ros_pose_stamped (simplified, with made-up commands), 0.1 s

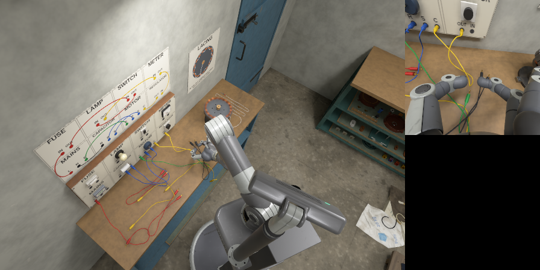R 598 71 954, 77 34 -54, 46 -88 10, 18, tips 0 -22 158, 30 125 157, 0 20 160, -30 125 157. Base. Camera -119 443 2381, 47 -26 -85, -38 -92 7
pose: {position: {x: 0.5979, y: 0.0706, z: 0.9541}, orientation: {x: -0.846, y: -0.234, z: -0.474, w: 0.070}}
gripper: {position: 0.0184}
thumb: {thumb_x: 0.0000, thumb_y: -0.0219, thumb_z: 0.1576}
index: {index_x: 0.0303, index_y: 0.1247, index_z: 0.1570}
middle: {middle_x: 0.0000, middle_y: 0.0197, middle_z: 0.1597}
ring: {ring_x: -0.0303, ring_y: 0.1248, ring_z: 0.1570}
base: {forward: 0.0000, left: 0.0000, turn_left: 0.000}

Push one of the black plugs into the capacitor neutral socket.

pose: {position: {x: 0.6146, y: 0.0391, z: 0.9370}, orientation: {x: -0.855, y: -0.191, z: -0.482, w: 0.024}}
gripper: {position: 0.0182}
thumb: {thumb_x: 0.0000, thumb_y: -0.0218, thumb_z: 0.1576}
index: {index_x: 0.0303, index_y: 0.1248, index_z: 0.1572}
middle: {middle_x: 0.0000, middle_y: 0.0198, middle_z: 0.1598}
ring: {ring_x: -0.0303, ring_y: 0.1248, ring_z: 0.1571}
